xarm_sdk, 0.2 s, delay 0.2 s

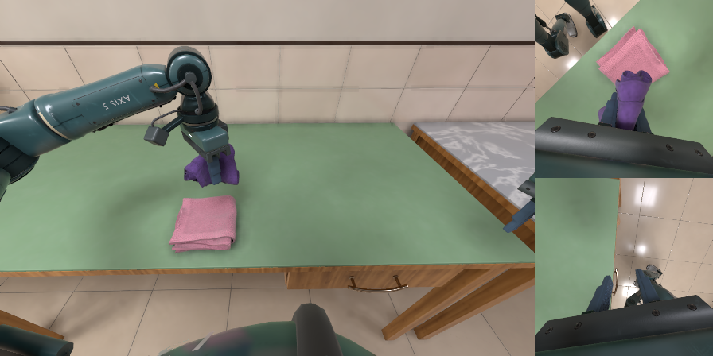R 399 -395 964, -1 -1 -100, -86 -51 1, 41. L 437 198 983, 0 -1 -100, 64 77 -1, 20. Base. Camera 114 17 1273, 75 14 -65, 18 -98 0
right.set_servo_cartesian([399.1, -395.2, 963.8, 179.4, -0.3, -59.2])
right.set_gripper_position(316)
left.set_servo_cartesian([436.8, 198.2, 983.2, -179.6, 0.1, 140.0])
left.set_gripper_position(151)
base.move(0.0, 0.0, 0.0)

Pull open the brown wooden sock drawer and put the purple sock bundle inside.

right.set_servo_cartesian([398.2, -396.3, 963.8, 179.6, -0.2, -59.2])
left.set_servo_cartesian([435.5, 197.4, 984.5, -179.7, 0.1, 139.4])
left.set_gripper_position(83)
base.move(-51.7, -31.1, -11.2)
